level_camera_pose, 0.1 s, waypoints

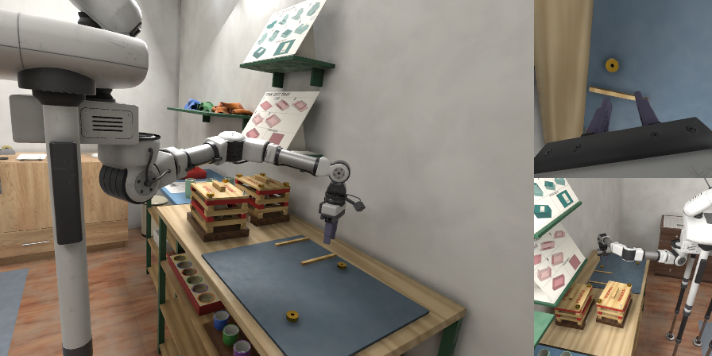R 242 383 917, -1 100 0, -51 -1 -86, 41. Base. Camera 490, 2 21 98, 100 -9 0
R561596479499600500449499414041 B500500500

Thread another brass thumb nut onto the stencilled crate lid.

R568599478501600500457500410041
